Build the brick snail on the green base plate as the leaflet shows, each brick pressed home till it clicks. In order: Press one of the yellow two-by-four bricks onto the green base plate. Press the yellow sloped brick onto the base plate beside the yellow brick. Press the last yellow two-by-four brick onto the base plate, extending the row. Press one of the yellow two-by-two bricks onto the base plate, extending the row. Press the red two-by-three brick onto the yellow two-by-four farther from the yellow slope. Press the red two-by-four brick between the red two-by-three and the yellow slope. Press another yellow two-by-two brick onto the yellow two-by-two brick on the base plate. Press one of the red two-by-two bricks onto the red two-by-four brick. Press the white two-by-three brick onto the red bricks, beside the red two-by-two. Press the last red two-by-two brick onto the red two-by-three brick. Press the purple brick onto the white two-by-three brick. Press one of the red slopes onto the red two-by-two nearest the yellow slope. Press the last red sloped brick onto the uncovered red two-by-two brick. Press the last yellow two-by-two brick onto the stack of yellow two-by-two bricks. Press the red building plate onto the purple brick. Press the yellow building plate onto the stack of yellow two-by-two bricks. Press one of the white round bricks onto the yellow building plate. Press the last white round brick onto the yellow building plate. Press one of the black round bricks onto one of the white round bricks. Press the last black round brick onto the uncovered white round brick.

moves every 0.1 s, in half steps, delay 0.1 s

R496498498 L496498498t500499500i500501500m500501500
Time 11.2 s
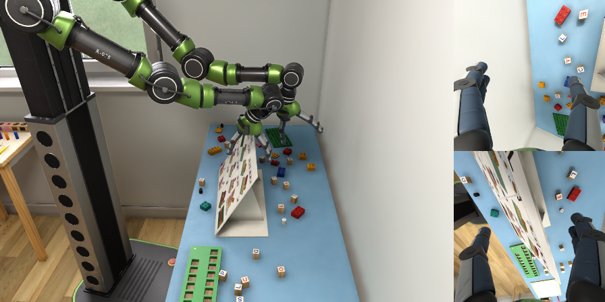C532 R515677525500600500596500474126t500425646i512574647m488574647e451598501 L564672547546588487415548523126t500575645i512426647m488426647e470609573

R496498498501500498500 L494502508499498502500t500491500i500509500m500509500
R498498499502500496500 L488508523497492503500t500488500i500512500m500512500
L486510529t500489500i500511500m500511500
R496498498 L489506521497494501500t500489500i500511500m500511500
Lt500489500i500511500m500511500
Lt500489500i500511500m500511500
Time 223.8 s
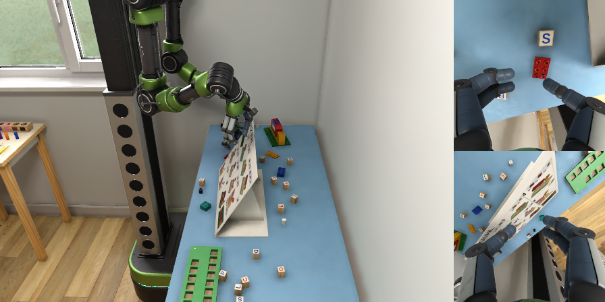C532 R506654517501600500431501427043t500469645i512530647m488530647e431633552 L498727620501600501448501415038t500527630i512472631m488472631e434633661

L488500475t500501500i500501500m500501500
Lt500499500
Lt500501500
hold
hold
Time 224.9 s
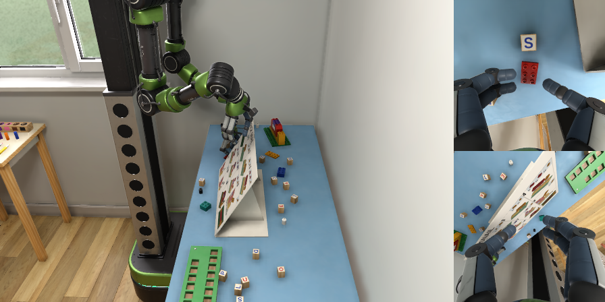C532 R506654517501600500431501427043t500469645i512530647m488530647e431633552 L497733615502600502447503415038t500528629i512473631m488473631e438633660

L500536500
L497528500
L499520502
L500514500
hold
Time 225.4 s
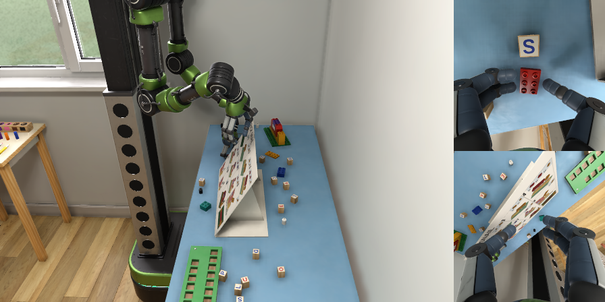C532 R506654517501600500431501427043t500469645i512530647m488530647e431633552 L497739615502600503447503415038t500528629i512473631m488473631e441634659

hold
hold
Lt500496500i500505500m500504500
Lt500495500m500505500
Lt500495500i500505500m500505500
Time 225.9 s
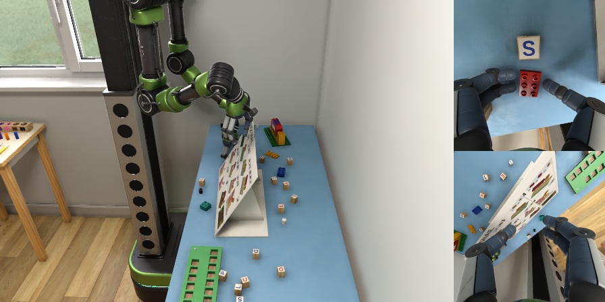C532 R506654517501600500431501427043t500469645i512530647m488530647e431633552 L497740615502600502447503415033t500526629i512476631m488476631e442634658

Lt500495500i500505500m500505500
Lt500495500i500505500m500505500
Lt500495500i500505500m500505500
Lt500498500i500502500m500505500
Lt500498499i500502499m500502499
Lt500497498i500503498m500503498
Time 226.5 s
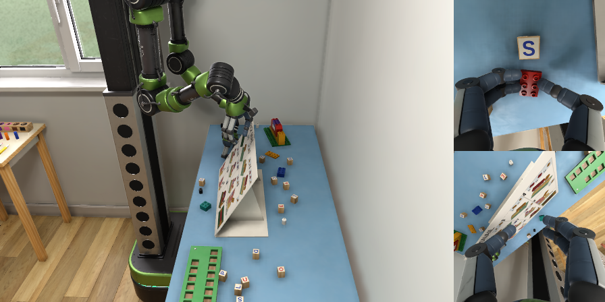C532 R506654517501600500431501427043t500469645i512530647m488530647e431633552 L497740615502600502447503415022t500520630i512481632m488481632e441634658

Lt500495498i500505498m500504498
Lt500495498i500505498m500505498
Lt500494498
Li500506497m500506497
Lt500493497
hold
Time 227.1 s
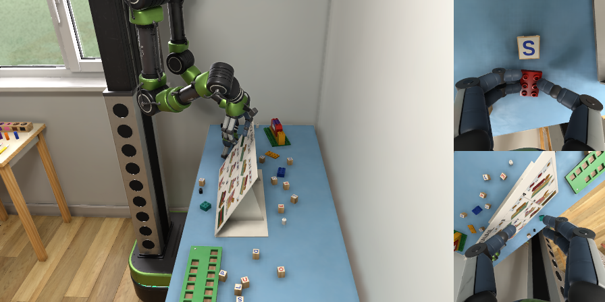C532 R506654517501600500431501427043t500469645i512530647m488530647e431633552 L497740615502600502447503415021t500519629i512481631m488481631e441634658

L497500500
L497494500t500492496i500508497m500507497
L497486500
L499476502t500490495i500508496m500508496
L499466504500498500500
L502444518498492499500
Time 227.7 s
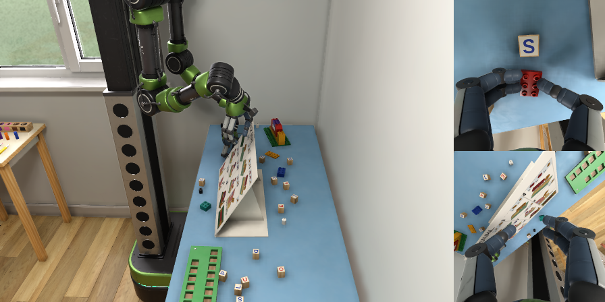C532 R506654517501600500431501427043t500469645i512530647m488530647e431633552 L497738615502600503447503415021t500519629i512481631m488481631e440634659

L505422538498480499500
L511416568498460499500
L516422596498442499500
L519436620498424499500
L521450631497410500500
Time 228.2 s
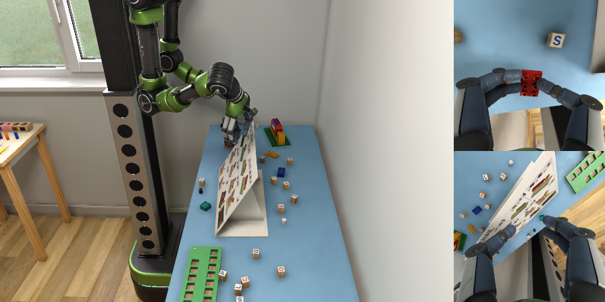C532 R506654517501600500431501427043t500469645i512530647m488530647e431633552 L500722629502600501472502404021t500519629i512481631m488481631e426632660

L522458637497402500500
L523464638500398500500
L524466641500400500500
L524466641500404500500
L523468635500414500500
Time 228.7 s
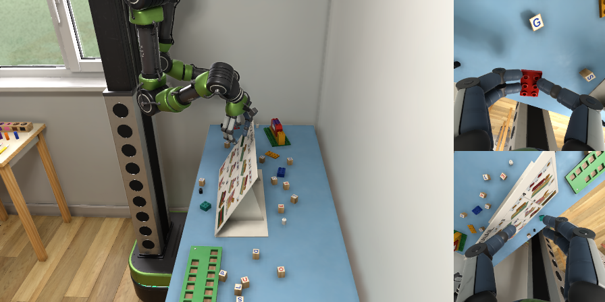C532 R506654517501600500431501427043t500469645i512530647m488530647e431633552 L504715653501600500532500405021t500519629i512481631m488481631e419630651

L519470623500428500500
L516476599502448501500
L512484574502466501500
L506490543503480500500
hold
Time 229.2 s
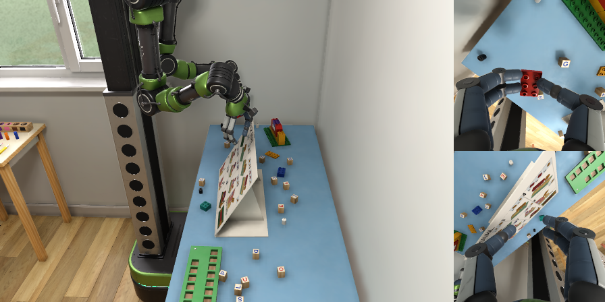C532 R506654517501600500431501427043t500469645i512530647m488530647e431633552 L508710673500600499567499426021t500519629i512481631m488481631e424630644

hold
hold
L499500502500500500500
hold
hold
B500499499
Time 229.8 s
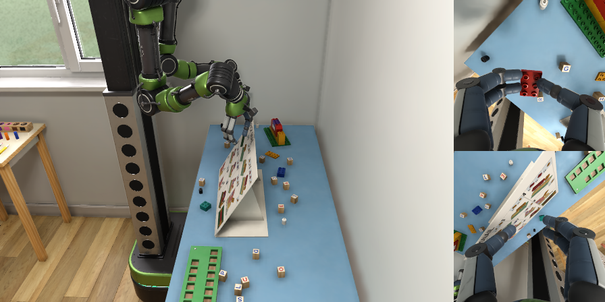C532 R506654517501600500431501427043t500469645i512530647m488530647e431633552 L508710675501600500569500428021t500519629i512481631m488481631e425631643

B501495491
B501488476
B502481458
B502474445
B503470437
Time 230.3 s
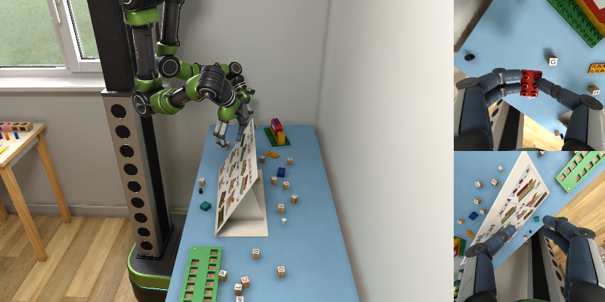C532 R496654501501600500424500435043t500469645i512530647m488530647e426633544 L516710658501600500560499420021t500519629i512481631m488481631e430631635

B503468434
B502470436
B502474444
B502480457
B501487472
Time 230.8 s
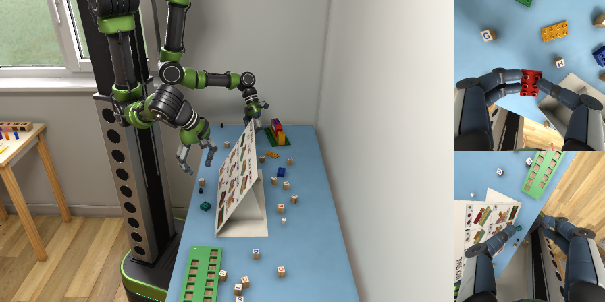C532 R471654471501600500411501454043t500469645i512530647m488530647e412633530 L524710620501600500542500409021t500519629i512481631m488481631e436631618

hold
hold
B500500500
R499504504 L499506502
R497520497e500518500 L499518498e498518499
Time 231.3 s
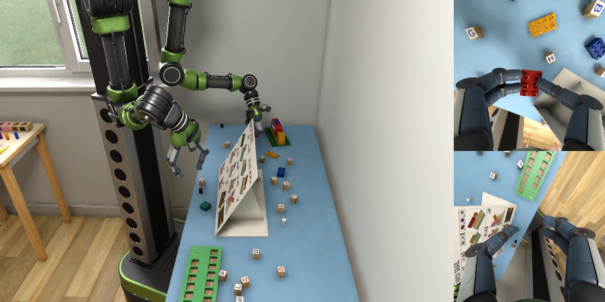C532 R469654470501600500410500455043t500469645i512530647m488530647e411633528 L525710618500600500540500408021t500519629i512481631m488481631e437631616

R497538495e500536500 L497536497e500536500
R497554497e500550500 L498552499e500552500
R499558502e499556502 L498558501e500556500
R499554504e500556500 L499556502e500556500
R499540504e501550498 L499542502e498548499
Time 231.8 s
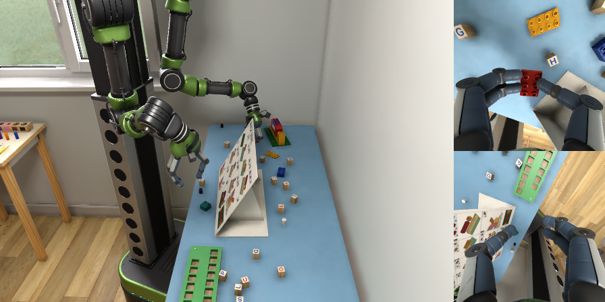C532 R468663469501600500410501456043t500469645i512530647m488530647e411640529 L525719617501600500540500408021t500519629i512481631m488481631e437637616

hold
R498508499
hold
hold
hold
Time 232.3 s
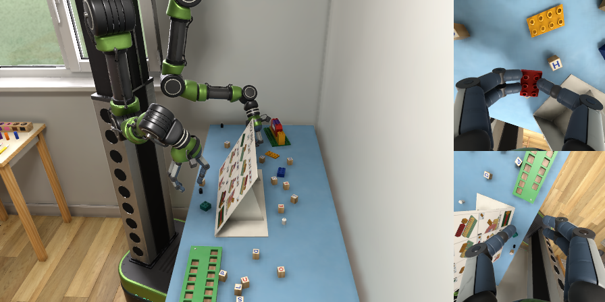C532 R468666469501600500410501455043t500469645i512530647m488530647e411646528 L525723617500600500540500408021t500519629i512481631m488481631e437643616

hold
L507494514500494500500
L515490529500486500500
L529482553500470500500
L541478573500454500500
L553472590499436502500
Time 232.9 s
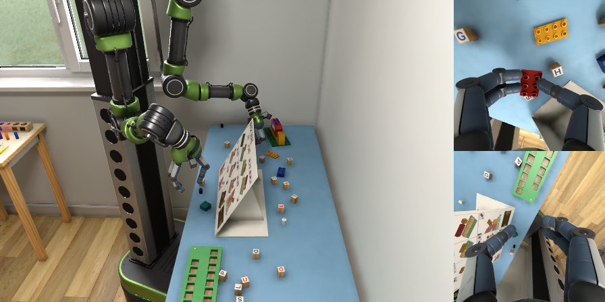C532 R468666469501600500410501455043t500469645i512530647m488530647e411646528 L528721622500600500548500412021t500519629i512481631m488481631e438644615

L558468602501422502500
L561466607501412502500
L559466606501408502500
L561466605502406501500
L561466605502406501500
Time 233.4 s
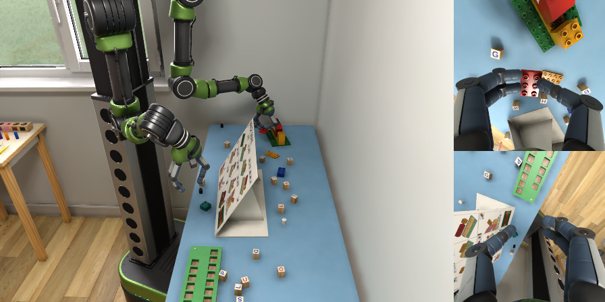C532 R469666469501600500410501455043t500469645i512530647m488530647e411646528 L541714644498600499590501456021t500519629i512481631m488481631e449645616

L563468607502410501500
L564470610502416501500
L561480605502432501500
L552490592502448501500
L535508565502468501500
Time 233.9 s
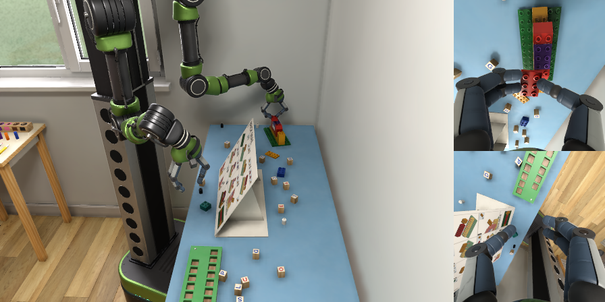C532 R469666469501600500410501455043t500469645i512530647m488530647e411646528 L552710663498600499600503505021t500519629i512481631m488481631e459646620

L519520536
L506520516
hold
hold
hold
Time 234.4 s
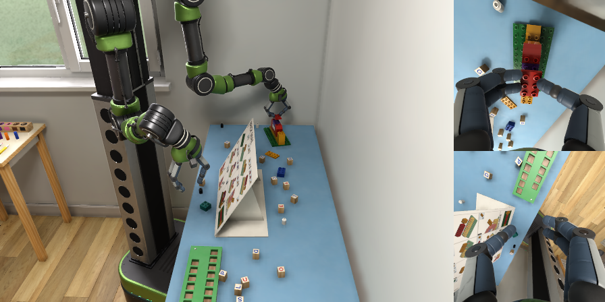C532 R469666469501600500410501455043t500469645i512530647m488530647e411646528 L556713669497600499599503516021t500519629i512481631m488481631e466646624

hold
L496510501503500497500
L496520501503500495500
L494526500503500495500
L496522501
L498516501
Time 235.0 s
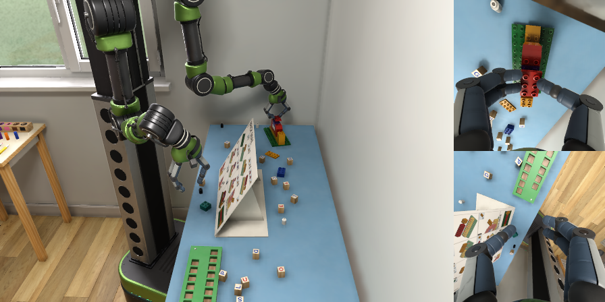C532 R469666469501600500410501455043t500469645i512530647m488530647e411646528 L556715670499600501599501516021t500519629i512481631m488481631e465646624

L498512501
hold
hold
L498500499
hold
